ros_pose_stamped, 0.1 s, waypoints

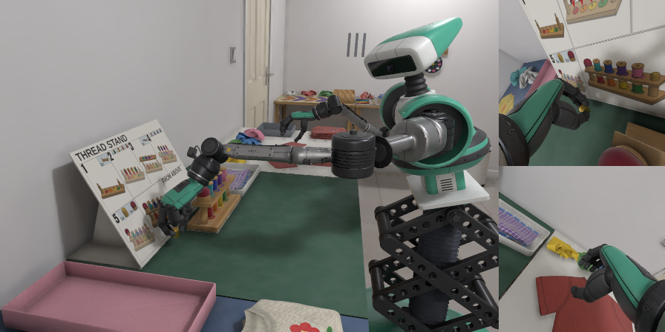R 523 -296 128, 40 -3 -92, 91 -8 40, 47, tips 14 16 124, 21 78 125, 4 78 125, -13 78 122, -28 80 110. L 707 472 47, 1 0 -100, -71 -70 -1, 9, tips 15 -35 124, 24 -57 125, 7 -60 125, -10 -41 57, -22 -41 51. Base. Camera 331 1307 496, 21 -93 -30, -97 -22 1
right_pose: {position: {x: 0.5225, y: -0.2960, z: 0.1285}, orientation: {x: 0.722, y: 0.661, z: 0.140, w: 0.147}}
right_gripper: {position: 0.0469}
right_thumb: {thumb_x: 0.0144, thumb_y: 0.0158, thumb_z: 0.1243}
right_index: {index_x: 0.0208, index_y: 0.0776, index_z: 0.1251}
right_middle: {middle_x: 0.0042, middle_y: 0.0779, middle_z: 0.1251}
right_ring: {ring_x: -0.0125, ring_y: 0.0781, ring_z: 0.1219}
right_little: {little_x: -0.0278, little_y: 0.0796, little_z: 0.1096}
left_pose: {position: {x: 0.7075, y: 0.4724, z: 0.0472}, orientation: {x: -0.923, y: 0.385, z: -0.004, w: 0.002}}
left_gripper: {position: 0.0086}
left_thumb: {thumb_x: 0.0153, thumb_y: -0.0349, thumb_z: 0.1238}
left_index: {index_x: 0.0241, index_y: -0.0574, index_z: 0.1255}
left_middle: {middle_x: 0.0065, middle_y: -0.0597, middle_z: 0.1249}
left_ring: {ring_x: -0.0099, ring_y: -0.0410, ring_z: 0.0568}
left_little: {little_x: -0.0215, little_y: -0.0409, little_z: 0.0514}
base: {forward: 0.0000, left: 0.0000, turn_left: 0.000}

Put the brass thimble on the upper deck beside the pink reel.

right_pose: {position: {x: 0.5230, y: -0.2959, z: 0.1289}, orientation: {x: 0.722, y: 0.661, z: 0.140, w: 0.147}}
right_thumb: {thumb_x: 0.0145, thumb_y: 0.0156, thumb_z: 0.1243}
right_index: {index_x: 0.0208, index_y: 0.0777, index_z: 0.1251}
right_ring: {ring_x: -0.0125, ring_y: 0.0787, ring_z: 0.1219}
right_little: {little_x: -0.0278, little_y: 0.0794, little_z: 0.1096}
left_pose: {position: {x: 0.7036, y: 0.4697, z: 0.0936}, orientation: {x: -0.923, y: 0.385, z: -0.004, w: -0.002}}
left_gripper: {position: 0.0000}
left_thumb: {thumb_x: 0.0161, thumb_y: -0.0468, thumb_z: 0.1198}
left_index: {index_x: 0.0220, index_y: -0.0508, index_z: 0.1228}
left_middle: {middle_x: 0.0056, middle_y: -0.0542, middle_z: 0.1223}
left_ring: {ring_x: -0.0099, ring_y: -0.0430, ring_z: 0.0558}
left_little: {little_x: -0.0215, little_y: -0.0419, little_z: 0.0504}
base: {forward: -0.0002, left: -0.0008, turn_left: 0.000}
